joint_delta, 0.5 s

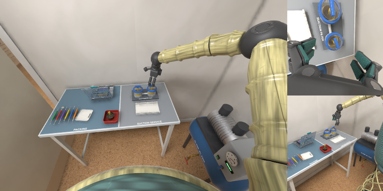R joints 114 20 49 85 -76 -50 164, 909 -59 201, 29 5 -95, 92 -29 27, 108. Torso joints 765. Camera 133 1 758, 73 2 -69, 2 -100 0

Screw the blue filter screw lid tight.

R630403296595543739588500
